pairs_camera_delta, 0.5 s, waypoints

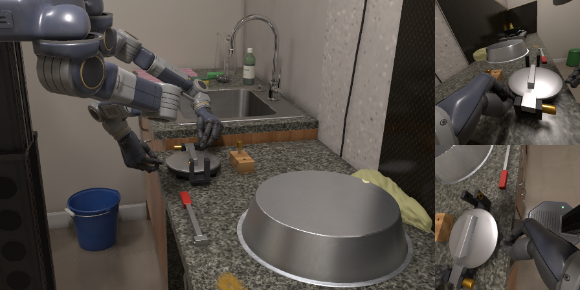R -188 54 1480, 60 38 70, 15 81 -57, 0, tips 14 43 124, 24 50 126, 6 53 125, -10 41 61, -22 41 55. L -48 -1 1598, -18 97 -17, -68 0 73, 0, tips 16 -45 121, 25 -52 126, 5 -48 124, -10 -42 60, -22 -40 55. Base. Camera 617, 1 -93 -36

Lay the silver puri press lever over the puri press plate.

R: position x=+11 y=+1 z=-1 rotation rx=-0.2 ry=+0.1 rz=+0.0 thumb thumb_x=+0 thumb_y=+2 thumb_z=-1 index index_x=+0 index_y=-1 index_z=-1 middle middle_x=+0 middle_y=-1 middle_z=-1 ring ring_x=+0 ring_y=+1 ring_z=+0 little little_x=+0 little_y=+0 little_z=+0 | L: position x=+0 y=+0 z=+0 thumb thumb_x=-1 thumb_y=+2 thumb_z=+1 index index_x=-1 index_y=+3 index_z=-1 middle middle_x=-1 middle_y=-2 middle_z=+1 ring ring_x=+0 ring_y=+1 ring_z=+0 little little_x=+1 little_y=+0 little_z=-1 | base forward=+0 left=+0 turn_left=+0.0
